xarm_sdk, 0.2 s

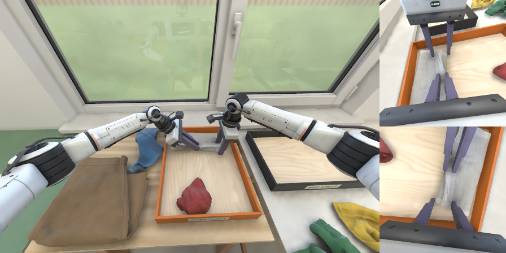R 583 -142 26, 10 8 -99, 99 5 11, 54. L 581 -30 36, 7 -66 -75, -100 -4 -5, 14. Base. Head 0 41. Camera 153 0 530, 75 0 -66, 0 -100 0
right.set_servo_cartesian([582.8, -142.1, 25.9, 173.9, -4.2, 93.2])
right.set_gripper_position(356)
left.set_servo_cartesian([580.5, -29.6, 35.7, -175.8, -41.6, -90.6])
left.set_gripper_position(95)
base.move(0.0, 0.0, 0.0)
head.move(0.1, 41.2)

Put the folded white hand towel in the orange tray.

right.set_servo_cartesian([583.5, -143.1, 24.8, 174.1, -4.0, 93.0])
left.set_servo_cartesian([580.0, -9.1, 31.8, -176.5, -39.4, -89.9])
